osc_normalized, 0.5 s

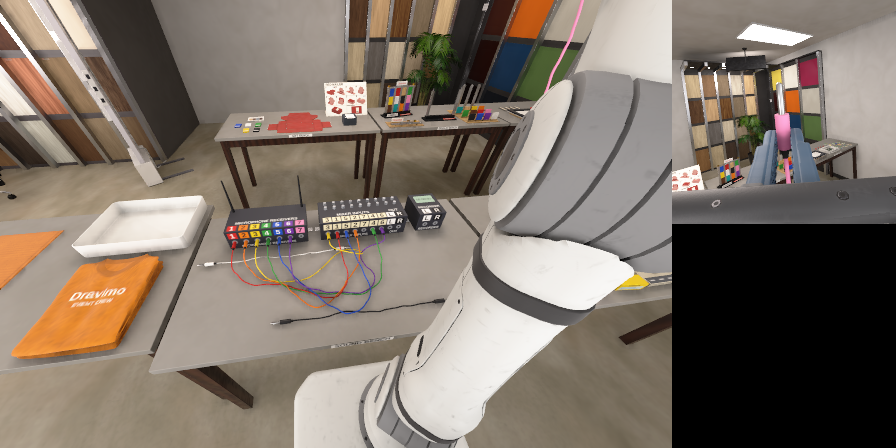R 496 -337 1813, 77 -59 23, -61 -79 0, 13. Base. Camera 6 139 1584, 73 -10 -68, -13 -99 0

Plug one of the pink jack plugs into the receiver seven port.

[0.000, 0.001, -0.283, 0.000, 0.000, 0.000, 1.00, 0.000, 0.000, 0.000]
